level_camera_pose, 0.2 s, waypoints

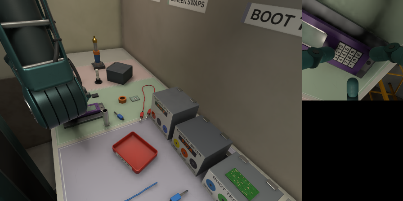R -281 425 463, 4 100 2, -87 4 -49, 54, tips 0 -36 143, 30 17 142, -30 18 142. Base. Camera 468, 4 61 79, 100 -7 0
R430606366504600502413504451054t500500500i500500500m500500500 B500500500

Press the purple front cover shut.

R431602367503600502413504451047t500505499i496498500m505497500
